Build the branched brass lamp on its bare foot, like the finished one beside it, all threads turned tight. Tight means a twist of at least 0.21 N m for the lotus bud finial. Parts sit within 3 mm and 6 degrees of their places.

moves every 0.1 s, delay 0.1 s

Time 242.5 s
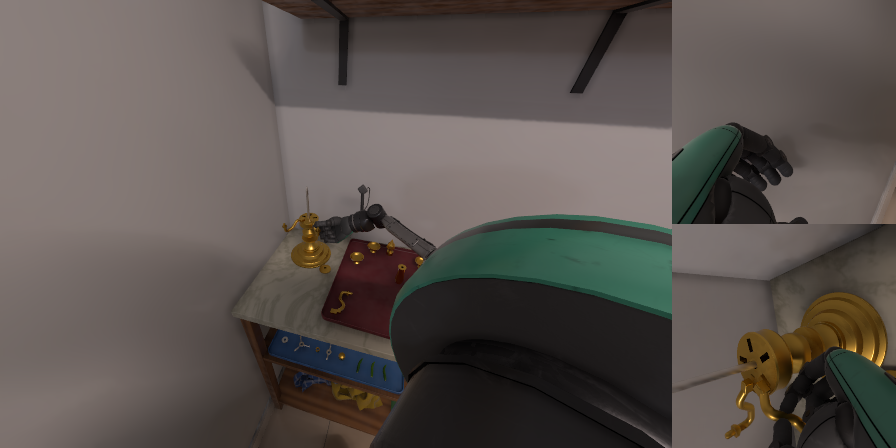C535 R480611400401498484489580559000t518535606i519554607m507545563r490542556l478542551e570587317 L415657232500600494569496427039t515480624i521426625m504426626r488425622l472424609e481598150 E454534

R490500496500520501500
R489500496500519501500
R488500496500518501500e498510490
R487499496500518501500
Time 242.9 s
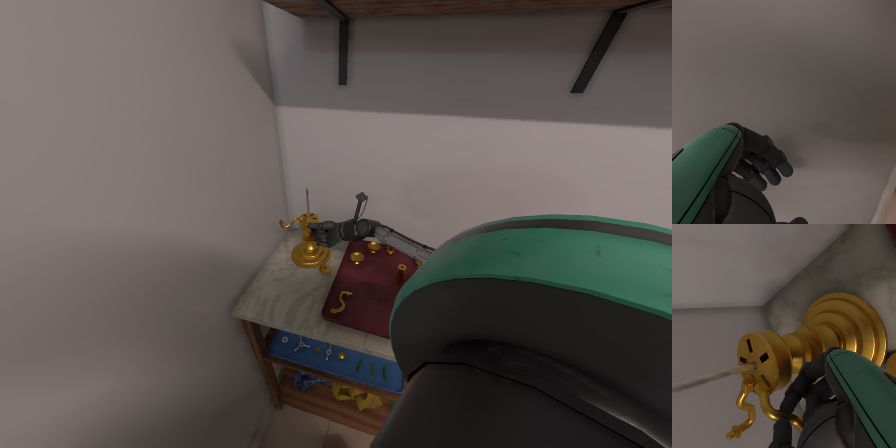C535 R476611400401498513507580560000t518535606i519554607m507545563r490542556l478542551e576585313 L415657232500600494569496427039t515480624i521426625m504426626r488425622l472424609e481598150 E454534

R488499498500520500500
R489499499500520500500
R489498500500521500500
R488498501500521500500e443534470
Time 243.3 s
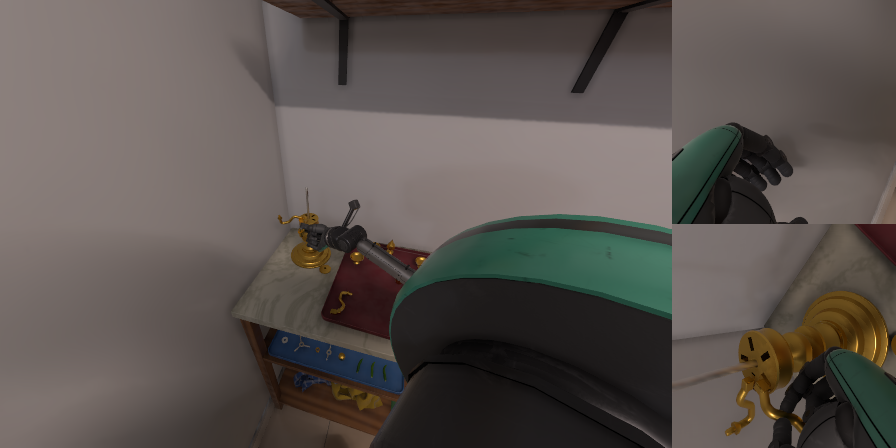C535 R472611400408498539522580556000t518536606i519555608m507545563r490542556l478542551e566599303 L415657232500600494569496427039t515480624i521426625m504426626r488425622l472424609e481598150 E454534

R488498502500520500500e435529468
R489499502500520500500
R489500502500519500500
R491499502500515500500
